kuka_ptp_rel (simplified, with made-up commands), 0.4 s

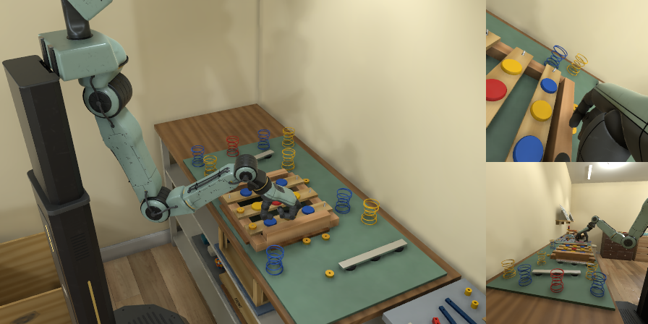R joints 42 10 115 11 -91 -15, 501 -309 102, -1 0 -100, 91 -41 -1, 28, tips 22 24 129, 22 89 130, 8 52 89, -13 48 79. Torso joints 663. Camera -312 -1288 1112, 48 71 -52, 83 -56 -1

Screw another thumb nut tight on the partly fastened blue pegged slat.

PTP_REL {A1 1.46, A2 13.14, A3 -20.46, A4 8.52, A5 3.61, A6 -14.04}
GRIP(27.6)
